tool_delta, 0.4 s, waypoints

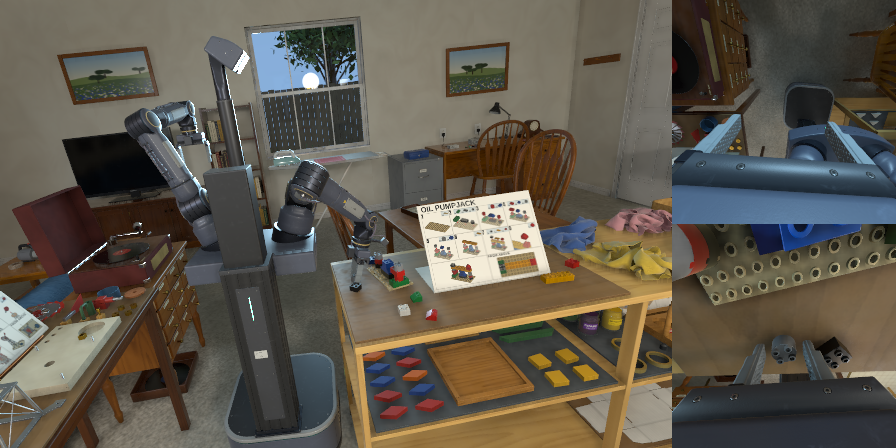R 5 632 1211, -25 97 -5, 21 0 -98, 48. L -655 198 1626, 0 100 0, 100 0 4, 110. Base. Camera 661, -4 33 94, 99 11 0

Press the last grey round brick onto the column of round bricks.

R500500501500500500452 L500500500500500500500 B500500500
